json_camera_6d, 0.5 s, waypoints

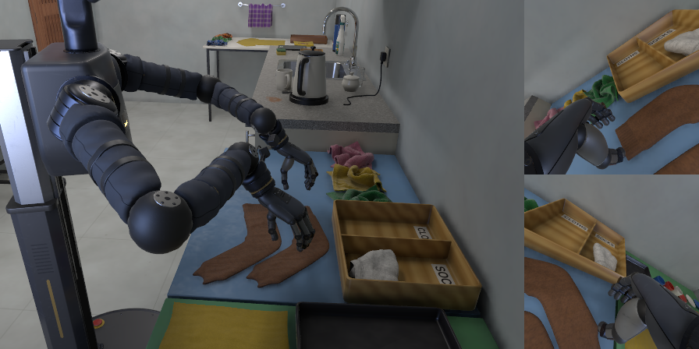R 61 147 982, 1 89 45, 95 14 -28, 50, tips 15 15 124, 21 79 125, 4 80 125, -13 80 122, -28 82 109. L 105 33 1261, -2 92 38, -100 2 -8, 50, tips 15 -14 125, 21 -79 125, 4 -79 126, -12 -80 122, -28 -81 109. Base. Camera 670, 2 -90 -43
{"right": {"position": [0.061, 0.147, 0.982], "rotation": [0.308, -0.432, 0.848, 0.951, 0.135, -0.277], "gripper": 0.050, "thumb": [0.015, 0.015, 0.124], "index": [0.021, 0.079, 0.125], "middle": [0.004, 0.080, 0.125], "ring": [-0.013, 0.080, 0.122], "little": [-0.028, 0.082, 0.109]}, "left": {"position": [0.105, 0.033, 1.261], "rotation": [0.083, 0.383, -0.920, -0.996, 0.015, -0.084], "gripper": 0.050, "thumb": [0.015, -0.014, 0.125], "index": [0.021, -0.079, 0.125], "middle": [0.004, -0.079, 0.126], "ring": [-0.012, -0.080, 0.122], "little": [-0.028, -0.081, 0.109]}, "base": [0.000, 0.000, 0.000]}

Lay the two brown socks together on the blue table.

{"right": {"position": [0.033, 0.186, 1.006], "rotation": [0.571, -0.401, 0.716, 0.821, 0.255, -0.512], "gripper": 0.049, "thumb": [0.015, 0.015, 0.124], "index": [0.021, 0.079, 0.125], "middle": [0.004, 0.079, 0.125], "ring": [-0.013, 0.081, 0.122], "little": [-0.028, 0.082, 0.109]}, "left": {"position": [0.116, 0.078, 1.266], "rotation": [0.051, 0.373, -0.926, -0.999, 0.009, -0.051], "gripper": 0.050, "thumb": [0.015, -0.014, 0.125], "index": [0.021, -0.079, 0.125], "middle": [0.004, -0.079, 0.126], "ring": [-0.012, -0.080, 0.122], "little": [-0.027, -0.082, 0.109]}, "base": [0.000, 0.000, 0.000]}
